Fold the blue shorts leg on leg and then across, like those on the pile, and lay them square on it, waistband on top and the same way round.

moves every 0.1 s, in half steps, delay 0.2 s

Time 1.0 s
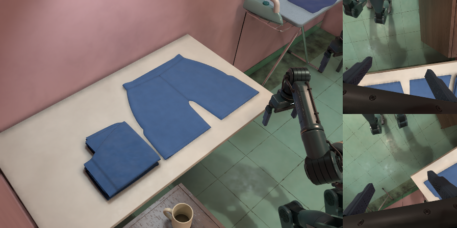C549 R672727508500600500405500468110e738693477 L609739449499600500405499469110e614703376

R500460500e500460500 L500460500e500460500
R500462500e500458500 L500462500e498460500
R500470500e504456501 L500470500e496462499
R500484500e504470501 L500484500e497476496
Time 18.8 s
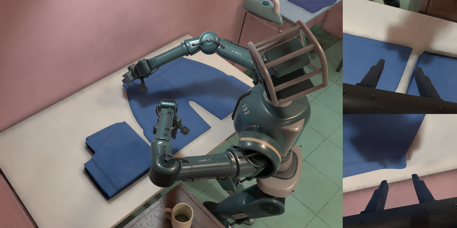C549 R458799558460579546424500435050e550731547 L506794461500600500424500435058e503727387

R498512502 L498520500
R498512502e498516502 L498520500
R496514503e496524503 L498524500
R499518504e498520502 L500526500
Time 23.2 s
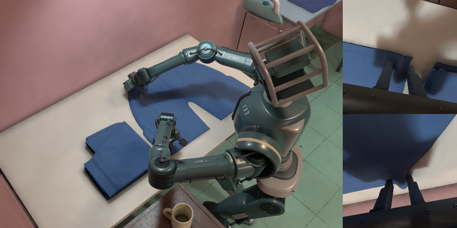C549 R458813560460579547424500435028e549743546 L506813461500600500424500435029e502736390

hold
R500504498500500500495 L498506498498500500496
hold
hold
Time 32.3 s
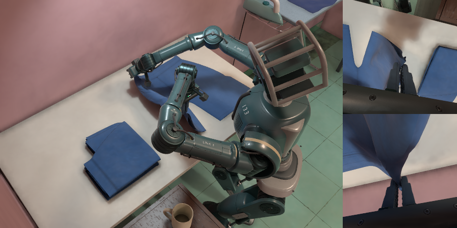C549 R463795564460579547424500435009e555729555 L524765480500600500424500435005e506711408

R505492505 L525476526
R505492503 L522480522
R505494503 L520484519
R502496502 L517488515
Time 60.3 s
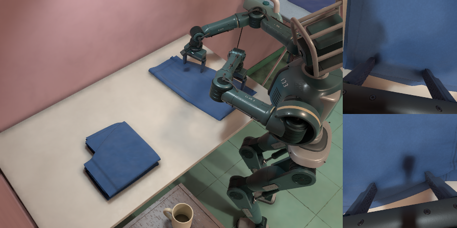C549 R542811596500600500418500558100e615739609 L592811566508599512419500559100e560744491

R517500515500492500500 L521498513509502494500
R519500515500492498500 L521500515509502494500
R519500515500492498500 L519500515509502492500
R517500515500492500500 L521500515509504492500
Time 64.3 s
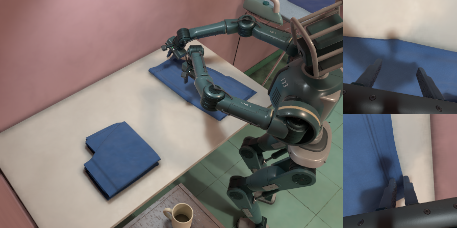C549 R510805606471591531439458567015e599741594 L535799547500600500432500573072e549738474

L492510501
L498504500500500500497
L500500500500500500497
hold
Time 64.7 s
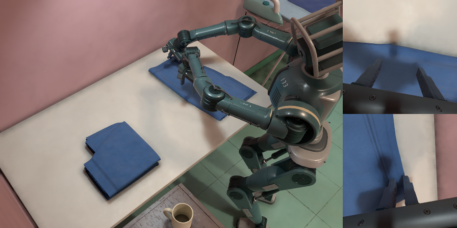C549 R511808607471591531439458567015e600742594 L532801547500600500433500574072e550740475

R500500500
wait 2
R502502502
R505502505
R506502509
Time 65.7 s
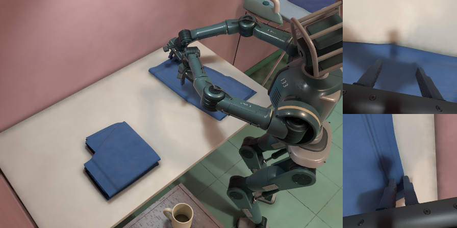C549 R512809609471591531439458567015e601742596 L532801547500600500433500574069e550740475

R513502516
R513502514
R513502514
R515502514e510490512 Le500500502
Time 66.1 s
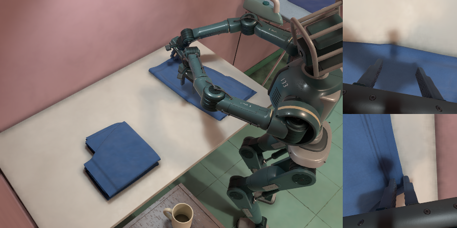C549 R515809613471591531439458567015e604742599 L532801547500600500433500574069e550740475

R515502514
R512502510500500500497
R510502508
R507502507
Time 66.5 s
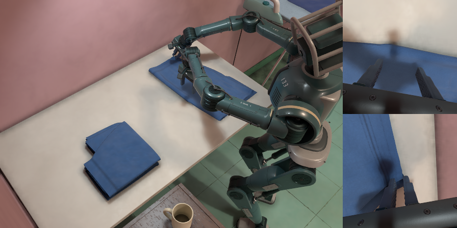C549 R518810615471591531439458567015e606740602 L532801547500600500433500574069e550740475

R507502505
hold
hold
hold
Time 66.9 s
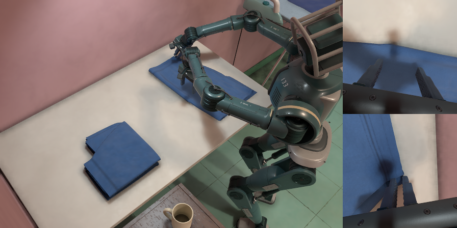C549 R520810617471591531439458567012e608740604 L532801547500600500433500574069e550740475

hold
R502488500500500498504
R504476497498500498511
R513464492495500497500
R522458486493500495508
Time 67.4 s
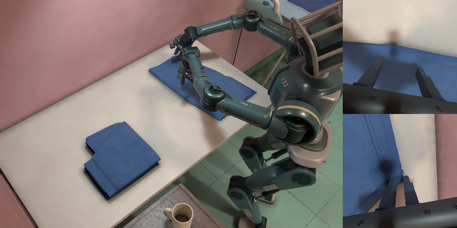C549 R520808617472591531438459567020e608740604 L532801547500600500433500574069e550740475

R537462479490500492500
R549470469488500488508
R557478465488500488500
R558484463490500490507
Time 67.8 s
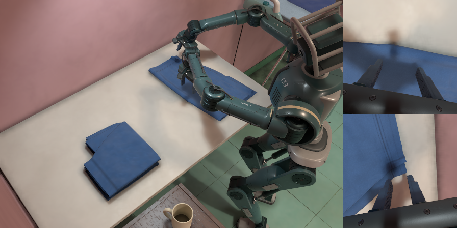C549 R526800613476594525436466569035e612735607 L532801547500600500433500574069e550740475

R556488463490500492500
R558492461490500492508
R558494461490500490500
R556496461490500490507
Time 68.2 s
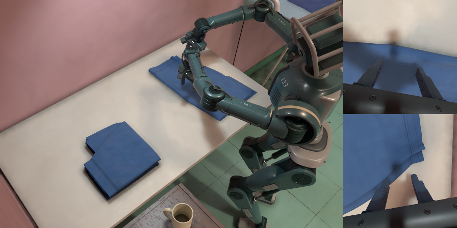C549 R539797605483597518434475571050e619731612 L532801547500600500433500574069e550740475

R556500459490502492500e529488513
R556504459492500491508
R554508460492500491500 L500502500
R553512458491500494500
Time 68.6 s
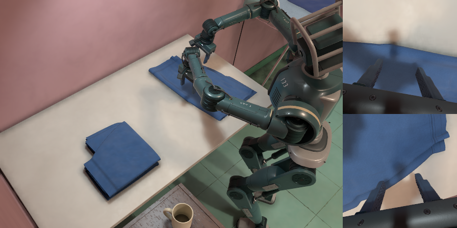C549 R551796596489599511433485573065e626729616 L532801547500600500433500574069e550740475

R555516458490500492500 L500506500
R552518460490500492500 L500506498
R541524466492500491500 L500512498
R532530474493500493500 L500516500
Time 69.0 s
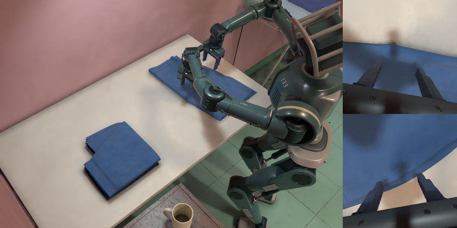C549 R563799587495600505432493573069e631730618 L532802547500600500433500574069e550741475

R519534482495500495500 L500520500e500504500
R510532490497500496500 L500522500e502504498
R505526495 L500520500
R502518500 L500516500
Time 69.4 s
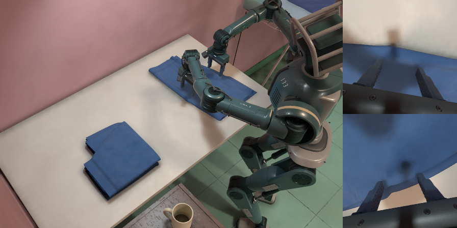C549 R569805582500600501432499574069e633733619 L532806547500600500432500574069e550742475

R500510500
hold
hold
hold
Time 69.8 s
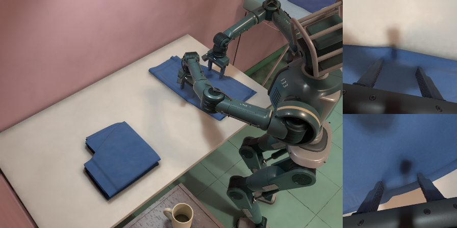C549 R570809582500600500432500574069e632734619 L532808547500600500433500574069e550743475

R498500498 L500502500
R495500497 L500504500
R493502495 L500506500
R493506495 L500508500
R495508497 L500510500
R498508498 L500512500
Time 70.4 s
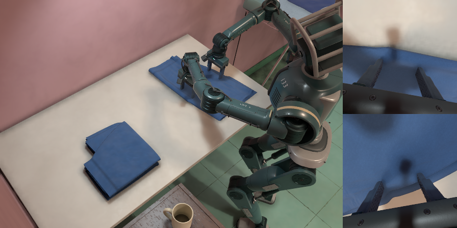C549 R569809581500600500432500574069e631735619 L532809547500600500432500574069e550744475

R500510498 L500512500
R500512498 L500510500
R500512500 L500510500
R500510502 L500508500
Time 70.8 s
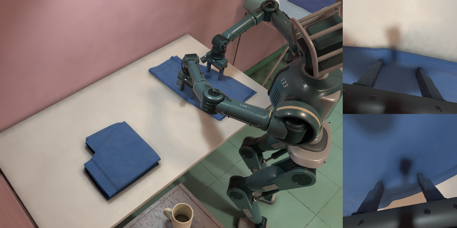C549 R568811580500600500432500574069e630735619 L532811547500600500432500574069e550745476

hold
R500502500
hold
hold
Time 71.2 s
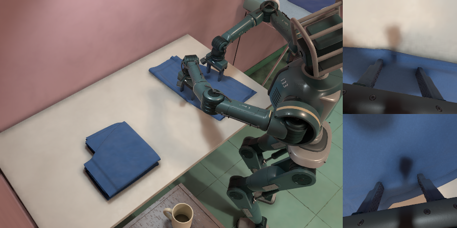C549 R568813580500600500432500574069e630736619 L532813547500600500432500574069e550746476

R500502500 L500502500
R500504500500500500492 L500504500500500500493
R500504500
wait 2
R500502500498500500493 L500502500500500500493
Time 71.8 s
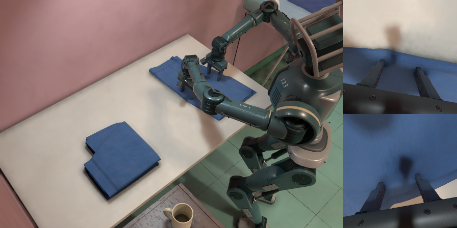C549 R568813580500600500432500574062e630737619 L532813547500600500432500574062e550746476

hold
R500500500500500500500
hold
hold
R500502500500500500492 L500502500500500500492
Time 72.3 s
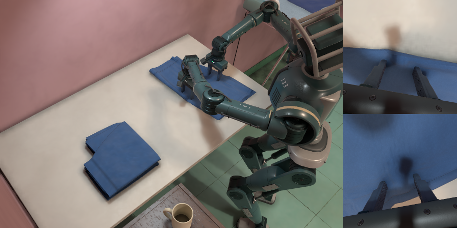C549 R568813580500600500432500574055e630737619 L532813547500600500432500574055e550746476

hold
hold
hold
R498502502500500500493 L500502500500500500492
hold
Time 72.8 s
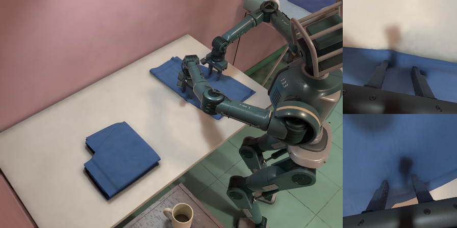C549 R568813580500600500432500574047e630737619 L532813547500600500432500574048e550746476

R500500500
hold
hold
hold
hold
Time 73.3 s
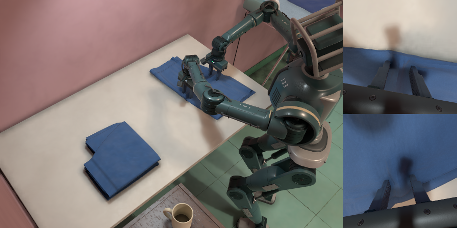C549 R568813580500600500432500574040e630737619 L532813547500600500433500574040e550746476

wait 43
R500502500500500500492 L498504498500500500492
hold
hold
L500502500
R498502500500500500492 L500502500500500498492
hold
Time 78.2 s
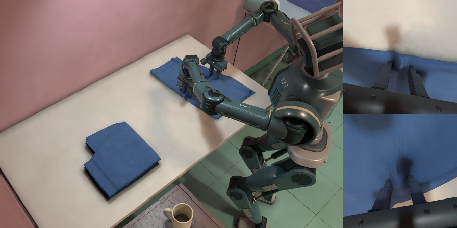C549 R568813580500600500432500574032e630737619 L532813547500600500433500574033e550746476

R500500500 L500504498500500500500
hold
hold
hold
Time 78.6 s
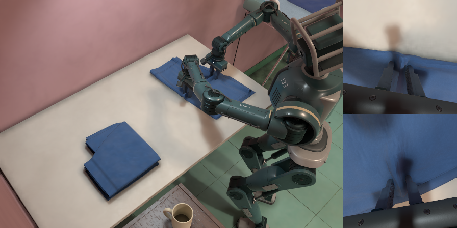C549 R568813580500600500432500574025e630737619 L532813547500600500433500574025e550746476

R500502500500500498490 L498502500500500500490
R500502500500500498490 L498502500500500500490
R500502500500500500490 L500504500500500500490
R500502500500500500492 L500504500500500500492
R500502500500500500493 L500504498500500500493
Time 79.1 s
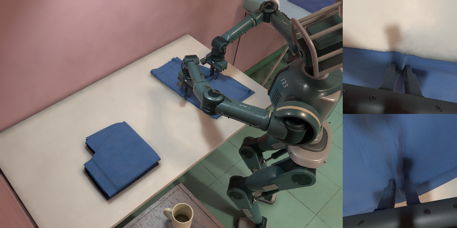C549 R568813580500600500432500574015e630737618 L532813547500600500433500574016e550746475

hold
hold
hold
hold
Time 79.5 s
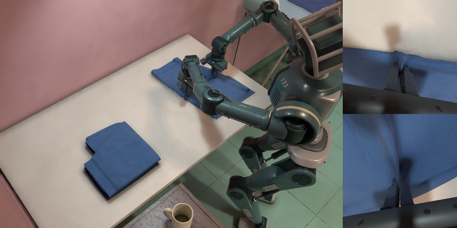C549 R568813580500600500432500574005e630737619 L532813547500600501433499574008e550746475

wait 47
R498496500500500500515
R498490500500500500520e498488498
R500488500
R500490500500498500513
R500492502
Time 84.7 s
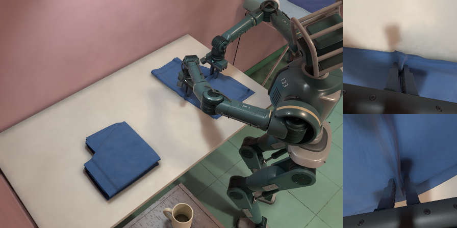C549 R568812580500600500432500574023e630736618 L532813547500600501433499574008e550746475

R500488502500498500508
R503488504500496500500
R505490505500494500505
R512494512500492500500
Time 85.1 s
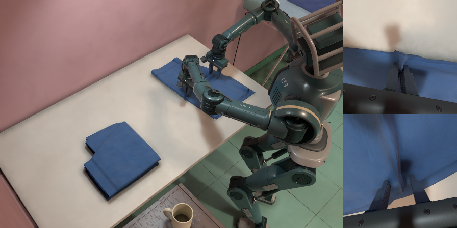C549 R569810580500600500431500572040e630734619 L532813547500600501433499574008e550746475

R518496519500488500500
R520498521500488500500
R517502517500488500500
R515506514500488500500
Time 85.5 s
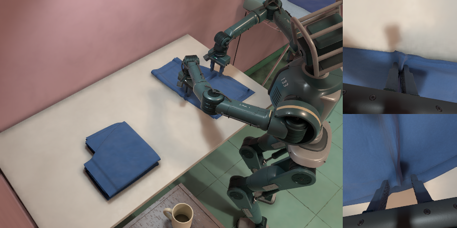C549 R572808584500600500426500567045e634734620 L532813547500600501433499574008e550746475

R513510514500490500500
R508510513500492500500
R506510509500494500500
hold
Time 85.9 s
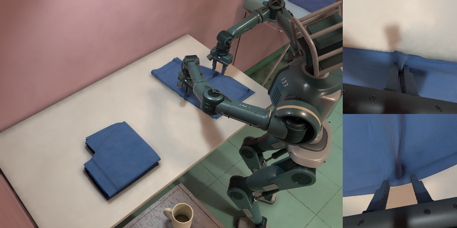C549 R575810587500600500421500561045e638735622 L532813547500600501433499574008e550746475

hold
R500500500
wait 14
R500502500
R502502502500498500500
R503504504500496500500
R503506504500496500500
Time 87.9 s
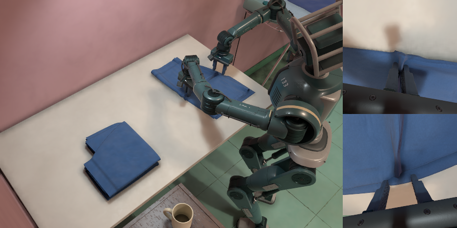C549 R575811588500600500420500559045e640735622 L532813547500600501433499574008e550746475

R502508502500496500500
R502508500
R500510500
R498512500
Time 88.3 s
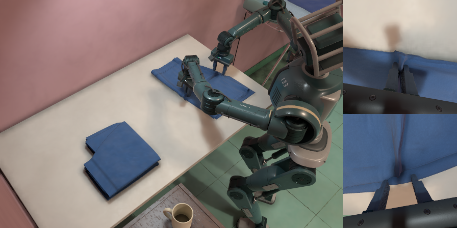C549 R576812588500600500418500557045e640736622 L532813547500600501433499574008e550746475

R498512500
R500510500
hold
hold
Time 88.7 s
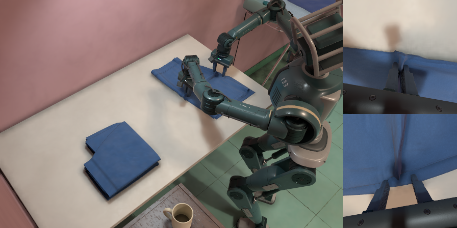C549 R576814588500600500418500557045e640737622 L532813547500600501433499574008e550746475

R500500500
R500494500500504500500
R498492502
R499490506
R497494509
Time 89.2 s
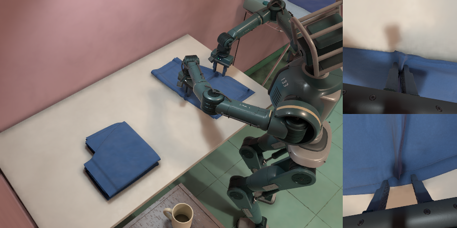C549 R576813588500600499418500558045e640737622 L532813547500600501433499574008e550746475

R496498509
R497504505
R498510500
R498514500
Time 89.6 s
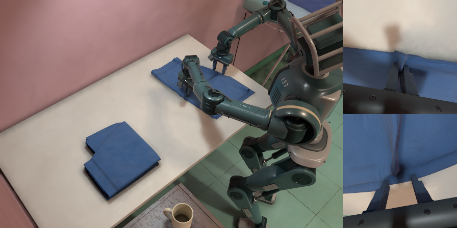C549 R575812590499600499419500558045e641736623 L532813547500600501433499574008e550746475

R500514500
R500510500
hold
hold
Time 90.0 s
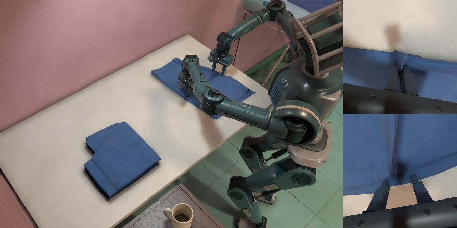C549 R575814590499600499419500558045e640737622 L532813547500600501433499574008e550746475

R500506502502500500494
R500504502502500500490
R500504500502500500490
R500504500500500500496
hold
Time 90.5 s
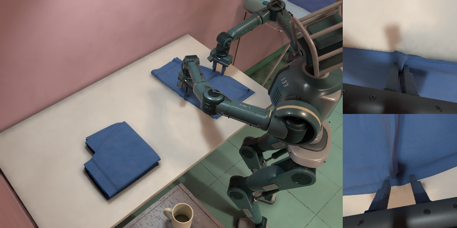C549 R575814590500600499419500558036e640737622 L532813547500600501433499574008e550746475

hold
R498504502502500500492
hold
hold
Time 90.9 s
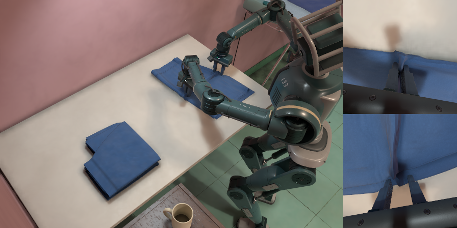C549 R575814589500600499418500558032e640737622 L532813547500600501433499574008e550746475

hold
R500504502500500500493
hold
hold
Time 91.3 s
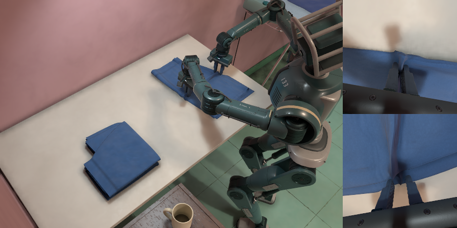C549 R575814590500600500418500558020e639737622 L532813547500600501433499574008e550746475

hold
R500504500500500500494
hold
hold
hold
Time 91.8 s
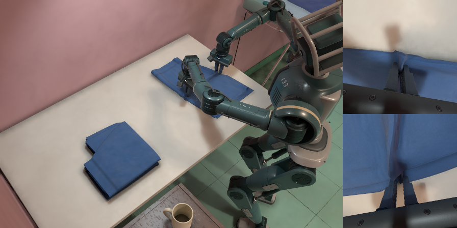C549 R575814590500600499418500558012e640737622 L532813547500600501433499574008e550746475

R500504502502500500494
R500504502502500500494
hold
hold
hold
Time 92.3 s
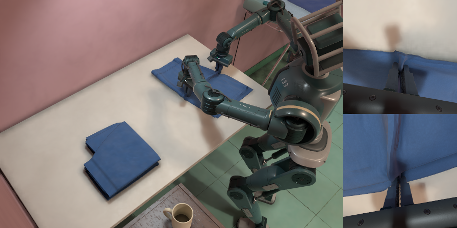C549 R575814590500600500418500558005e640737622 L532813547500600501433499574008e550746475

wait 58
R500500502500502500500 L498498500
R500494502500504500500 L500492500
R500486500 L500486500
R500478498500504500500 L500480500
R500474500 L500476500
R500472500500504500500 L500474500
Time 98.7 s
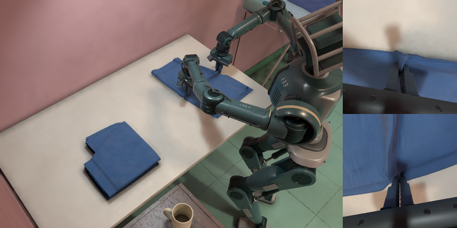C549 R575813590500600500419500559004e640737623 L532811547500600500433500574008e550745475

R500472498e504482499 L500472500
R502472498500502500500 L500472500
R500470500500504500500 L500472500
R500472500 L500474500500498500500
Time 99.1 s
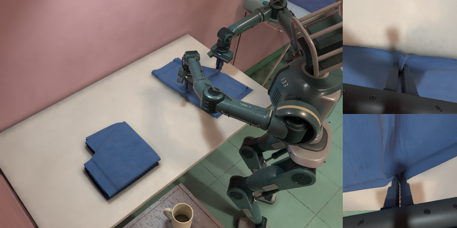C549 R575807590500600500421500561004e641734623 L532806547500600500433500574008e549742475

R500472500500504498500 L500474500
R500472500500504500500 L500474500e500482502
R500472500500504500500 L500474500498498500500e503482504
R500472498 L500476500e503486504
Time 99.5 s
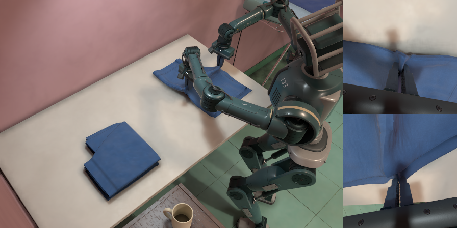C549 R575800589500600500423500563004e642732622 L532800547500600500432500573008e549740474

R500472498500502500500 L500474500e502486498
R500472500500504500500 L502474498e500486498
R500472500 L502474498500498500500e500488498
R500470500500502500500 L500474500e502486498
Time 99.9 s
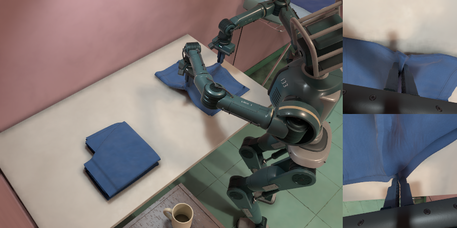C549 R575794589500600500424500565004e643729622 L532794547500600500431500573008e550736475

R500472500500504500500 L500474500e502484500
R500472500 L500474500
R500470500 L500474500500498500500
R502472498500502500500 L502476498
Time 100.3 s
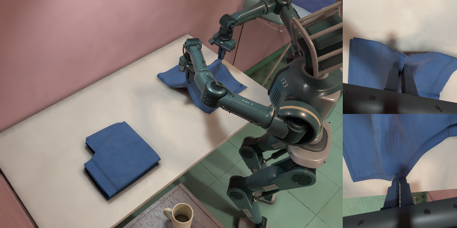C549 R575788589500600499426500567004e643727622 L533788547500600500431500572008e550733474

R502476498 L502478498
R500480500500502500500 L500482500
R500486500 L500486500
R500490500 L500490500
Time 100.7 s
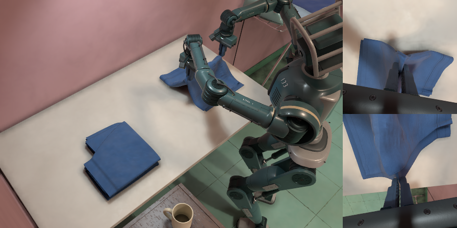C549 R575782589500600500427500568004e644725622 L533783547500600500430500572008e550730474

hold
hold
hold
hold
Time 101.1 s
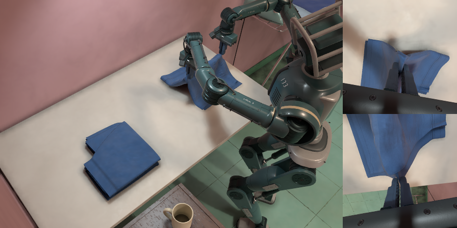C549 R575780589500600500427500568004e644725622 L533781547500600500430500572008e550729474

hold
R500494500 L500494500
R500486500 L500486500
R502478498 L502478500
R502474500 L502474500
R502472500 L500470500500498500500
